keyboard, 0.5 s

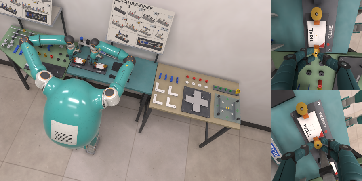R -133 1600 1124, -2 100 -5, -52 -5 -85, 19, tips 0 -17 145, 12 18 146, -12 19 147. L -318 1596 1157, 0 100 7, -25 7 -97, 6, tips 0 10 141, 12 -14 146, -12 -12 145. Base. Camera 2462, 12 87 48, 99 -13 0

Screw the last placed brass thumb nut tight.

R> a2 f1 q59 x11 thumb 0 10 -3 index 0 -8 -2 middle 0 -10 -2 L> x6
